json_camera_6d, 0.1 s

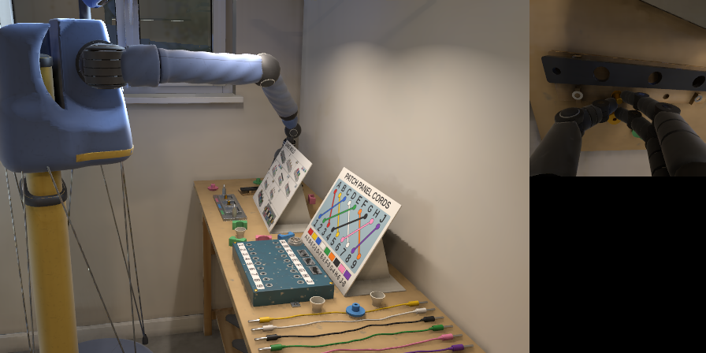R 70 22 2399, -22 88 41, -92 -6 -39, 0, tips 0 -12 176, 15 14 179, -15 5 176. Base. Camera 1566, 2 -96 -27
{"arm": {"position": [0.070, 0.022, 2.399], "rotation": [0.318, 0.463, -0.827, -0.921, -0.056, -0.385], "gripper": 0.000, "thumb": [0.000, -0.012, 0.176], "index": [0.015, 0.014, 0.179], "middle": [-0.015, 0.005, 0.176]}, "base": [0.000, 0.000, 0.000]}

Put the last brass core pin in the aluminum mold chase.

{"arm": {"position": [0.069, 0.022, 2.399], "rotation": [0.318, 0.464, -0.827, -0.921, -0.056, -0.386], "gripper": 0.000, "thumb": [0.000, -0.005, 0.173], "index": [0.015, 0.004, 0.176], "middle": [-0.015, 0.005, 0.176]}, "base": [0.000, 0.000, 0.000]}
